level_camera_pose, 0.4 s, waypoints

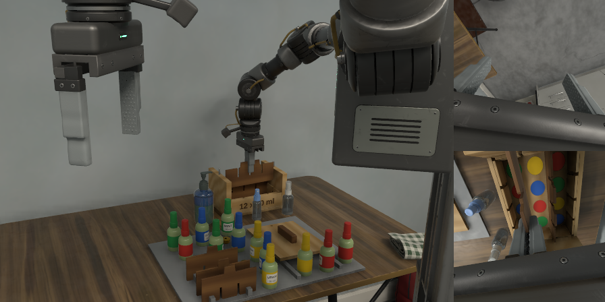R 79 549 1585, 1 100 0, -46 0 89, 4. L -128 141 511, 0 100 0, -23 0 -97, 110. Base. Camera 1441, 0 29 96, 100 0 0
R520637646501600500454500589004 L468535378500600500477500403110 B500500500

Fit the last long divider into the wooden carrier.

R520644646500600500455500589000
